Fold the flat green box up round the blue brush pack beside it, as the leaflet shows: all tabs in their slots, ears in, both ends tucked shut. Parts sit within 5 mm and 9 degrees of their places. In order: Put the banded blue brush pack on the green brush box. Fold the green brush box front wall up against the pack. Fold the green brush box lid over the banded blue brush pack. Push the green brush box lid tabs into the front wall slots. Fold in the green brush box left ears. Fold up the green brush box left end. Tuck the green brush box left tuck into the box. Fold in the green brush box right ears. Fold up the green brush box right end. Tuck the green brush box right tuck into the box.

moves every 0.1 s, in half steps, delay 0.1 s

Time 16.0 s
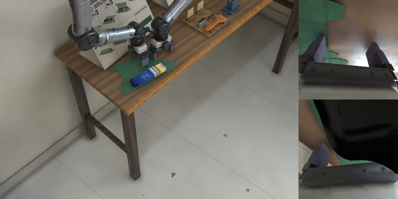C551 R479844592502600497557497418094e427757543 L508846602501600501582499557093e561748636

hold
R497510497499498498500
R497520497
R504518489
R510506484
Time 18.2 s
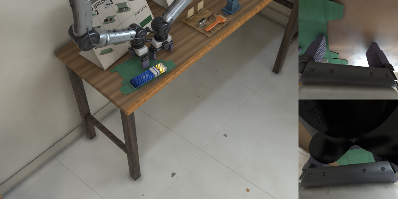C551 R480846590502600497558497419094e428758542 L508846602501600501582499558093e561748636

R505484488
R508480485
R510480484500500500460
R505488490500500500460
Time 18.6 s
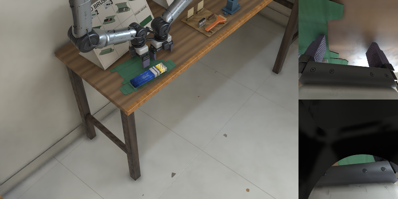C551 R481842588503600497558496419094e427758540 L508846602501600501582499558093e561748636

R502496490500500500460
R499500496501500502460
R497500500501500502460
R495500504501500502460
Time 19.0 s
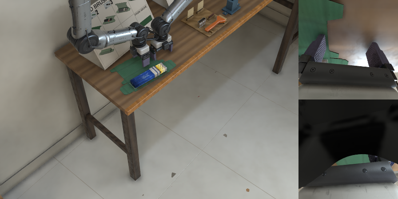C551 R482841587502600498558497419071e427758539 L508846602501600501582499558093e561748636

R494500505501500502460
R494500508501500502460
R492500509501500502460
R489500512501500502465
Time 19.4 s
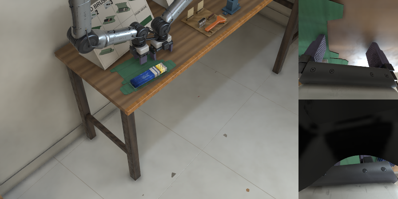C551 R481841589501600499558498419031e427758540 L508846602501600501582499558093e561748636

R489502512
R489502512
R491500511501500502500
R489500509
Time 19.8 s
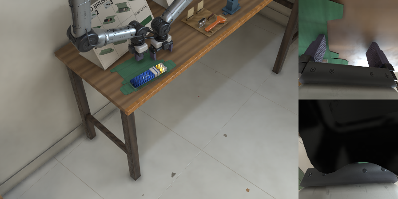C551 R479841591500600499558499418000e426757542 L508846602501600501582499558093e561748636

R492500507
R493500504
hold
R499500498
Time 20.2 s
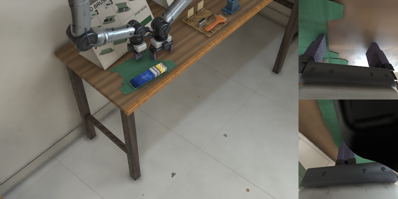C551 R478841593500600500558500418000e426757542 L508846602501600501582499558093e561748636

hold
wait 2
R500500497499500498540 L500514500
R499500496499500498540
R499502496499498498540 L503516500
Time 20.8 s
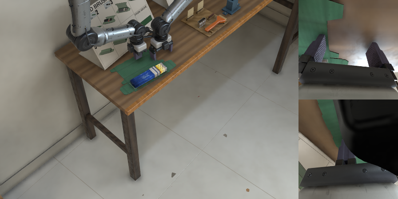C551 R478841593501600499558499418002e426757542 L508846602501600501582499558093e561748636

R498502494499498498540
R500500494499500498540 L503518500
R500500494499500498540
R500500494497500500540
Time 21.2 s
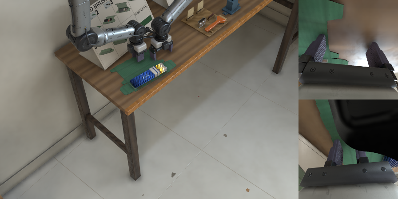C551 R479841592502600499558498419034e426757542 L508846602501600500582499558093e561748636

R499502496497498500540
R499500496499498498535
R500500494499500498538
R499500496
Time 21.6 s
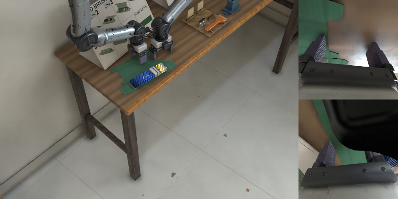C551 R479842591503600497559496419074e426757542 L508846602500600500582500558093e561748636

hold
hold
hold
hold
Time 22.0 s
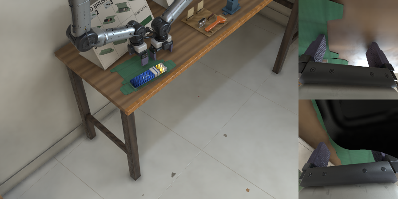C551 R479842591503600497559496419094e426757542 L508846602500600500582500558093e561748636

R499502498
R499508498
R497516497
R497518497
R499518498
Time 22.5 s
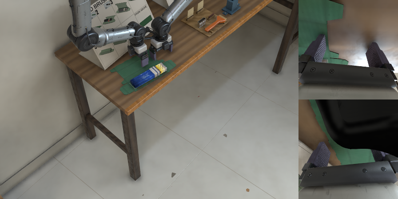C551 R479844591502600497559496419094e427757542 L508846602500600500582500558093e561748636

R500514500
R499510498
R499508498
hold
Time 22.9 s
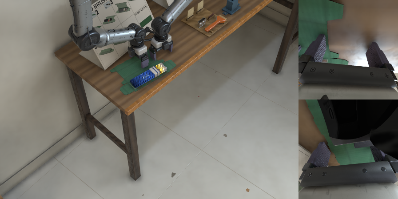C551 R479846591502600498559497419094e428757543 L508846602500600500582500558093e561748636

hold
R504506489
R508504482495500497500
R510504481
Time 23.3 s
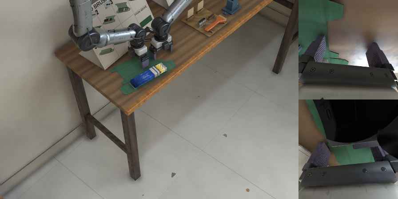C551 R479846591502600498559497419094e429758542 L508846602500600500582500558093e561748636

hold
R507504486
hold
R505502488
R505500488
R505498488
R505494488
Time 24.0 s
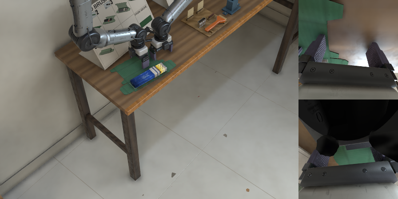C551 R480846590502600497559497419094e428758542 L508846602500600500582500558093e561748636

R505490488 L503518500
R505488488
hold
hold
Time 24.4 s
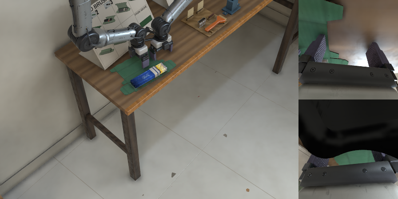C551 R480844590502600497559496419094e428758541 L508846602500600500581500558093e561748636

L503518500
hold
hold
hold
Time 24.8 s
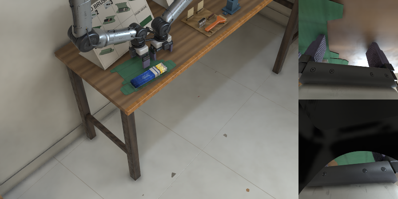C551 R481844588503600496559495419094e428758541 L508846602500600500581500558093e561748636

R492500507500498500500
R489502512501496502500
R489508509
R494512502e509502498
R497510500
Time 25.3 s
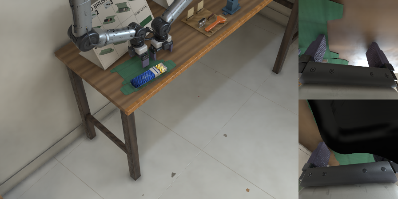C551 R479845590502600496560496420094e428758542 L508846602500600500581500558093e561748636

R500508497
R502504493
R505504490
R506504489
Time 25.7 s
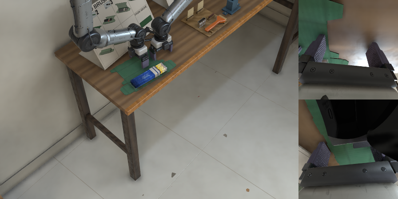C551 R479846590502600497561497420094e429758541 L508846602500600500581500558093e561748636

hold
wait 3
R502504490
R504504489
R507506486
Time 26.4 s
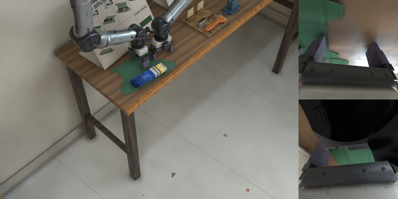C551 R480846590502600498561497421094e429758541 L508846602500600500581500558093e561748636

R507506486
hold
R507506483497502497500
hold
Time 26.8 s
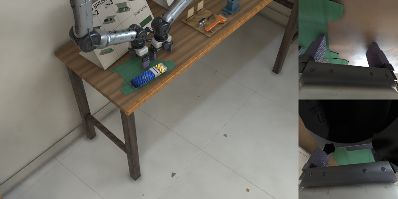C551 R480846590502600498561498420094e429758541 L508846602500600500581500558093e561748636

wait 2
R507504486
R507502486
hold
R508500485
R508498485
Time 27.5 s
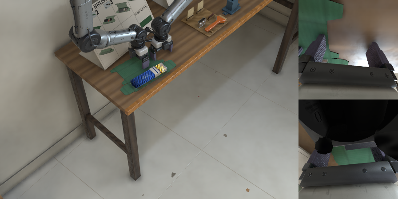C551 R480846590502600498560498420094e429758541 L508846602500600500581500558093e561748636

hold
R508496488
R508494488
hold
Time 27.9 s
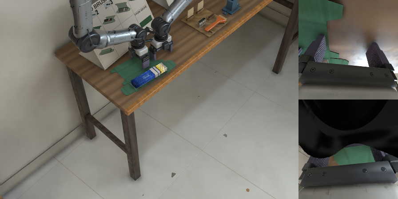C551 R480845589502600498560497420094e429758540 L508846602500600500581500559093e561748636

R508498488
hold
hold
R505498490499500498500
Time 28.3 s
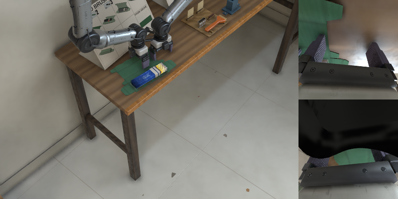C551 R480845589502600498560497420094e428758540 L508846602500600500581500559093e561748636

R502496493499498498500
R499498498
R494502502
R491506508
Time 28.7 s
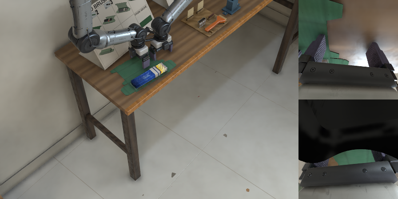C551 R480844589502600497561497421094e428758540 L508846602500600500581500558093e561748636

R496508501
R499506498
hold
hold
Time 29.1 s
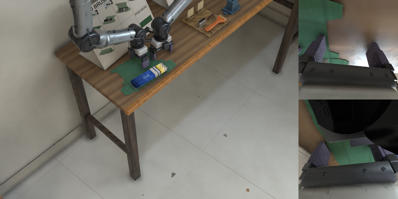C551 R479846590503600497561496421094e428758541 L508846602500600500581500558093e561748636

hold
R500502494
R502504493 L503520500
R505504490 L503522500
R508504488 L503524500
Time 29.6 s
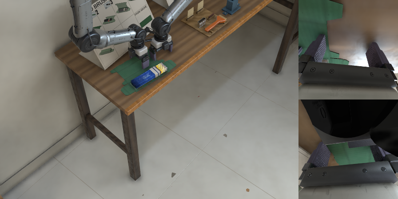C551 R480846590502600498561497421094e429758541 L508846602500600500581500558093e561748636

R507504486
R508502485
hold
R508502485
R508500485
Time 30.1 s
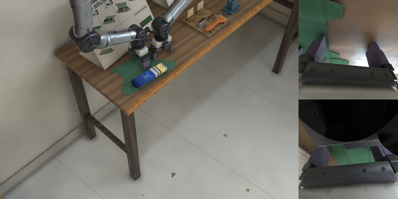C551 R480846589502600498561498421094e429758541 L508846602499600499581501558093e561748636

hold
R508496485
R508494485
R508490485
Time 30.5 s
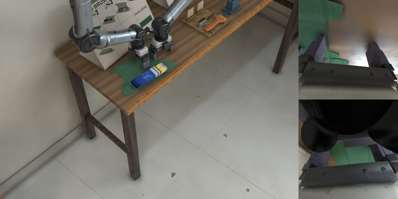C551 R480845589501600498561498421094e429758540 L508846602499600499581501559093e561748636

R510488484
R511486482
R513486481 L504522502
R514484480
